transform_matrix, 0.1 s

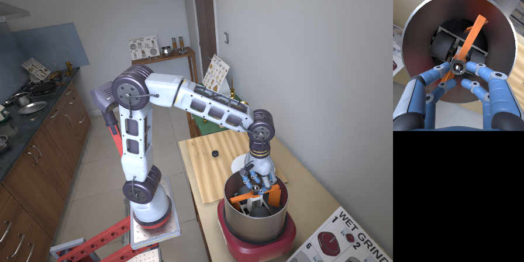R 692 -195 251, 1 -1 -100, -47 88 -1, 26, tips 18 -21 146, 18 21 146, -18 13 143, -18 -12 144. Base. Camera 419 -671 870, 14 81 -56, 96 -25 -12
matrix: -0.881 -0.473 0.007 0.692 -0.473 0.881 -0.010 -0.195 -0.001 -0.012 -1.000 0.251; gripper: 0.026; thumb: 0.018 -0.021 0.146; index: 0.018 0.021 0.146; middle: -0.018 0.013 0.143; ring: -0.018 -0.012 0.144
base: 0.000 0.000 0.000

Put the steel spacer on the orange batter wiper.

gripper: 0.027; thumb: 0.018 -0.022 0.146; index: 0.018 0.022 0.146; middle: -0.018 0.014 0.143
